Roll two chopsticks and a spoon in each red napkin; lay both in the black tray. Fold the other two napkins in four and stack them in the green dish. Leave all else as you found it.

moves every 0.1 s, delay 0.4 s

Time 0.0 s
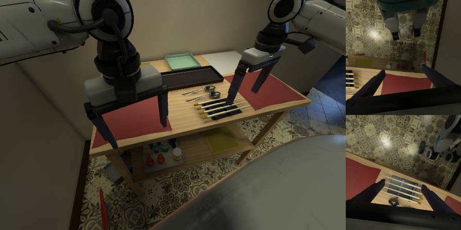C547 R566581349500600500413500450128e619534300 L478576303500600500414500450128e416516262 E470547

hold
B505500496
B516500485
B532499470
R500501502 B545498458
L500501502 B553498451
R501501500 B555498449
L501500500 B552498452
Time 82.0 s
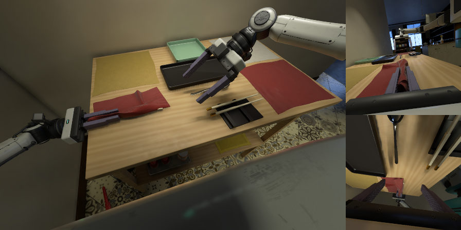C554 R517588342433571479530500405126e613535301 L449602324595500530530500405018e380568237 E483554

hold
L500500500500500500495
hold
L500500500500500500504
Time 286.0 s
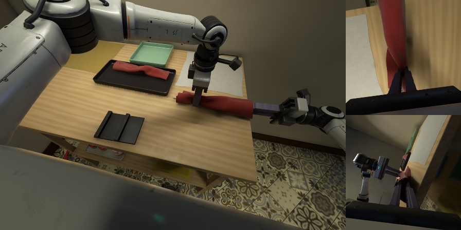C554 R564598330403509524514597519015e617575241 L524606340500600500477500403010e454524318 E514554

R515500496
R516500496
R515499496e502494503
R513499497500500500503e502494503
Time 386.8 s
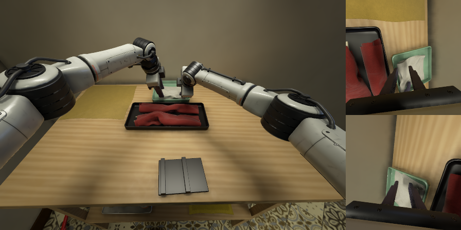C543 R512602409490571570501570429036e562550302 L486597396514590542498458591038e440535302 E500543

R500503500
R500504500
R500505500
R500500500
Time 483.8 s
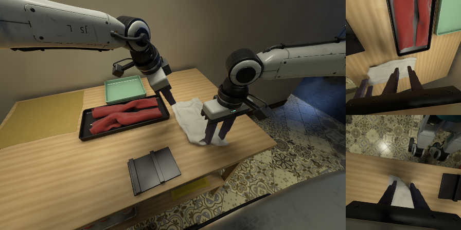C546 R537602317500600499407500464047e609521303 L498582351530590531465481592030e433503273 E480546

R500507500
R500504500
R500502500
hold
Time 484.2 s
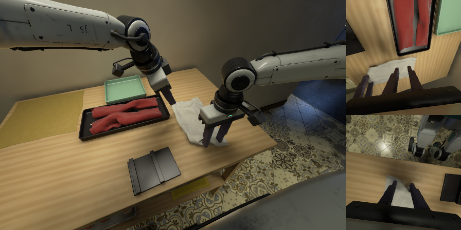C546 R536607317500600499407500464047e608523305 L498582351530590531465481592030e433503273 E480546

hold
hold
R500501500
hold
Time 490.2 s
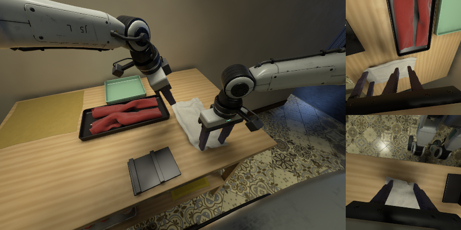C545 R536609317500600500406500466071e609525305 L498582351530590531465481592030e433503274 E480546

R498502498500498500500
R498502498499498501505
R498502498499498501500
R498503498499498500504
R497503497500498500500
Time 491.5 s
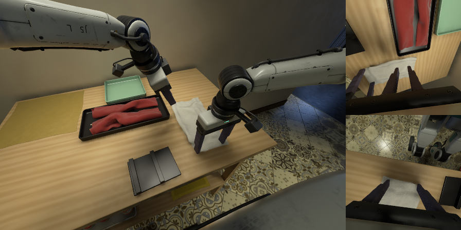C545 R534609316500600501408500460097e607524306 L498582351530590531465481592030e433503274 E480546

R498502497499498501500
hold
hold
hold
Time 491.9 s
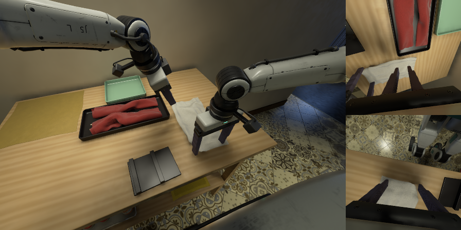C545 R533609315500600501409500458106e606524307 L498582351530590531465481592030e433503274 E480546

R499497499499500501493
R499491499
R501486503500497501492
R504485507500494501500
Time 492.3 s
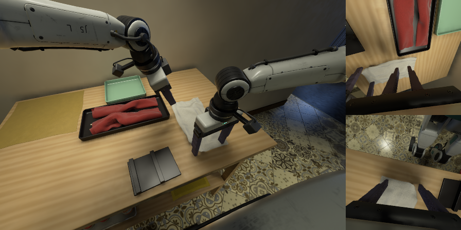C545 R533609315500600501410500457106e605524307 L498582351530590531465481592030e433503274 E480546

R505487511500490501492
R506491512501487501500
R507494513501486501492
R507495514501486501500
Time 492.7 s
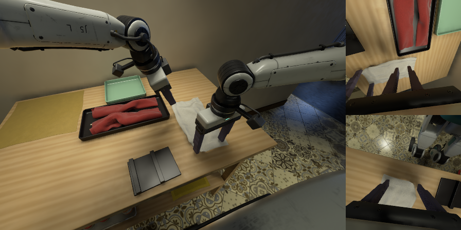C546 R533604316499600500412499453098e607523305 L498582351530590531465481592030e433503273 E480546

R507495514501486501493
R507495514501486501500
R507495514501486501496
R507495514501485501492
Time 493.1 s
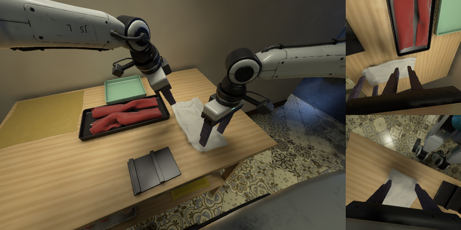C546 R536601321497600501423498436083e610524303 L498582351530590531465481592030e433503273 E480546

R507494514501485501500
R507494514501486501496e504498496
R507495514501486501500e502496497
R506495514502486501496e501498498
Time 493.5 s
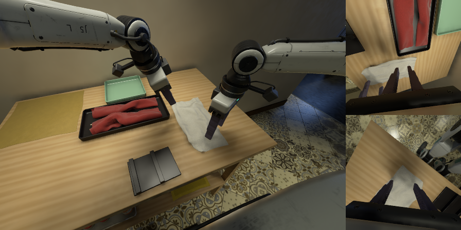C546 R539599327495600501437498423068e612525301 L498582351530590531465481592030e433503273 E480546

R505497514502486501500e501502499 L501502499
R504498514501486501500 L503505498499500501503
R502501512500486500500 L506509497497500501500
R499504511500485499496 L509512496496499501506
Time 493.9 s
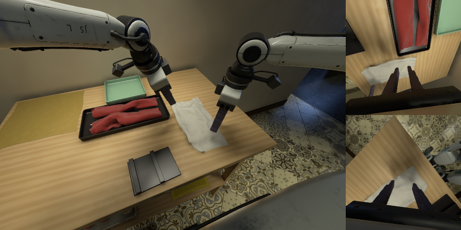C546 R542596333493600501457498410060e614524299 L498582351530590531465481592030e433503273 E480546

R497505511501485499500 L510514495495499502500
R496506511501486500500 L510514495495500502500
R497507511500486500500 L511514494495500501500
R497506511500486500496 L510515494495500501505
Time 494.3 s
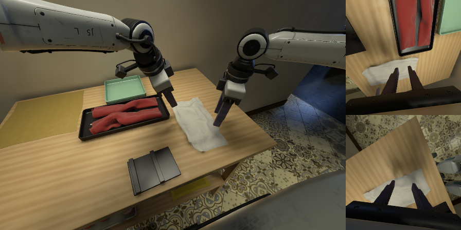C546 R543596339493600500478498402056e612525301 L501585350529592527464484592036e436505275 E480546

R496506511500486500500 L510515495495500502500
R496506510501487500500 L510514495496499502500
R498504507501492500500 L506508497e504511505
L502502499499500500500e494513504
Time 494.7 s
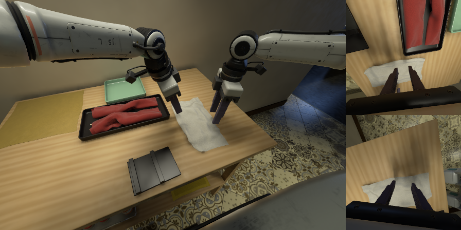C546 R541599344493600498500498400052e609525304 L505592347526594520465490593041e442510277 E480546

L499500500e492514504
R500500499500500499497 L500501500500500500503e492514503
R499502503500496499500 L503504499499500501500e498516504
R497504508500490500500 L507509496497500501500e506516504
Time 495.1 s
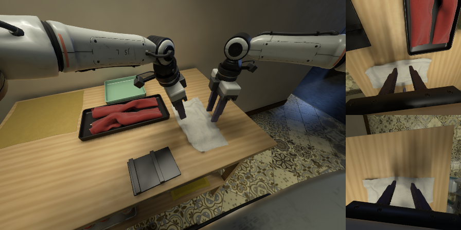C546 R540601347493600498512499401052e607526306 L508596346524596516464493593041e444515279 E480546

R498505507500491500500 L507510496497500501500e508513503
R499503503500496500500 Le502511502
R500500501 Le497511502
R499501503500496500500 L502503499499500500500
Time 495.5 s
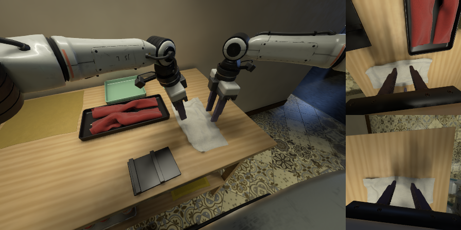C545 R540601348494600498517499401052e606526307 L509597346524596515464494593044e442520280 E480546

R498504507500491500500 L506509497497499501503e510512502
R498504506500491500500 L507510497497499501500e511513502
R499502503 Le504514502
hold
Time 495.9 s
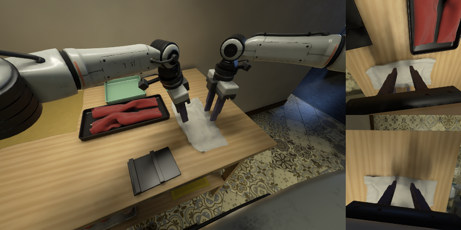C545 R539603350495600497525498403049e604526308 L511599345523596512464497593044e444527282 E480546

R500500501501499500500 L500500499500500500500e500510502
R500501502500497500500 L502502499499500501500e503511500
R499502502500497500500 L502504499
R499501502
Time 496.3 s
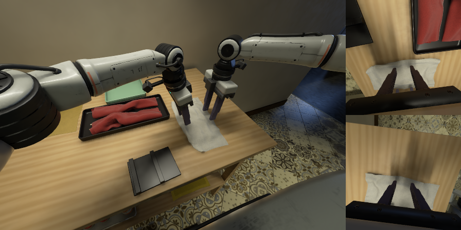C546 R539603351495600496533498406049e602526309 L512602344522597510463499593047e446532282 E480546

hold
hold
hold
R500502500 L500502500
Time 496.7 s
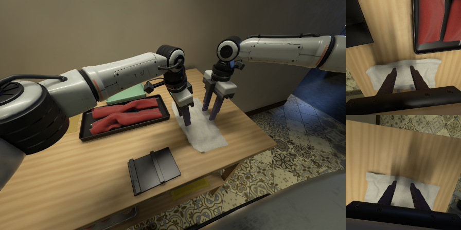C546 R539605352495600497536499407049e602527310 L513603344521597509463499593047e447535282 E480546

R500504500 L499505500
R501506501 L499508501500501499500
R500508501501500500500 L499509501
R500507501 L499508501501500499500
R501505500 L499505501
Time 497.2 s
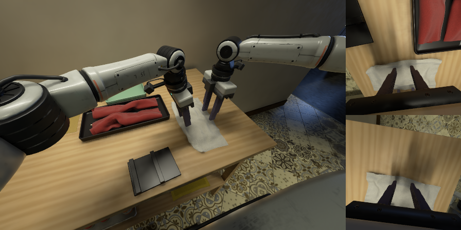C546 R539605352495600497536499407049e602527310 L513604343521597509463499593047e447536282 E480546

L499503501
R500501500
hold
hold
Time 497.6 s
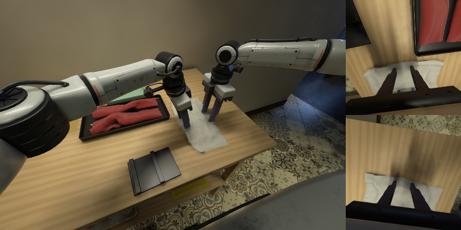C546 R539608352495600498536500407049e602528310 L512607344523597510464499593047e446537282 E480546

R499501501501500501500
R499502501 L499501501
R500502500 L500502501
R500502500
L500501500
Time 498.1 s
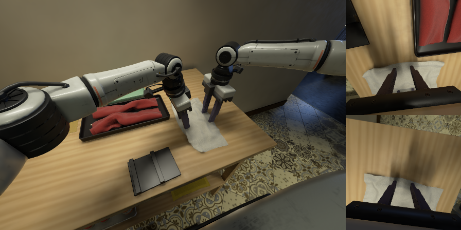C546 R539608353494600498536500407049e602528310 L512608344523597510464499593047e446538282 E480546

R500501500500500500497
R500500500500500500508
hold
hold
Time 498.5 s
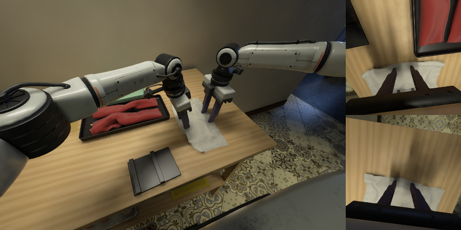C546 R539609353494600498536501407049e602528310 L512608344523597510464499593047e446538282 E480546

hold
hold
hold
R499501500 L500501500
R499503500 L501503500
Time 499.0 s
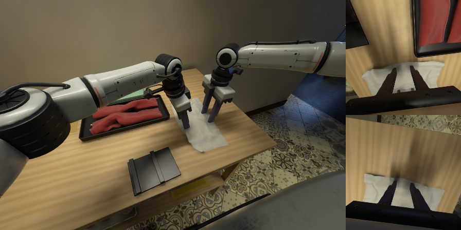C546 R539609353494600498536501407047e602528310 L512608344523597510464499593047e446538282 E480546

R500504500 L501504500
R500505500 L501505501
L501506501
hold
L501505500
hold
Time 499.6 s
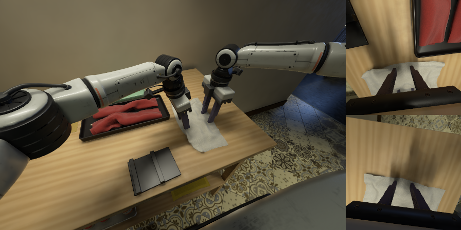C545 R538610353494600499536501407047e602529310 L512609345523597510464499593047e447538283 E480546

hold
hold
R500505500500500501491 L501505501500500500490
L501505501500500500490
L501505500500500500490
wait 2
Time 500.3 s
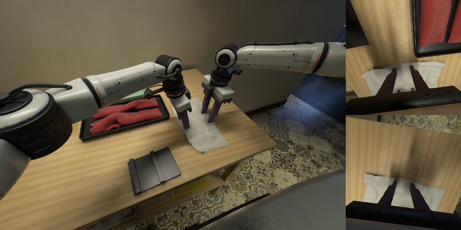C545 R538610353494600498536500407047e602529311 L512609345523597509464500593047e447539283 E480546

L501506501500500500503
R501505500500500500495 L501505501500500500495
hold
L501506501
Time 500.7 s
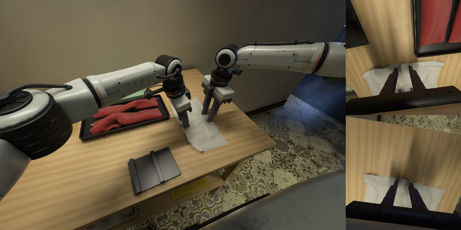C545 R538610353494600498536500407038e602529311 L512609345523597509464500593038e447539283 E480546

hold
hold
hold
R500505500500500500492 L500506500500500501493
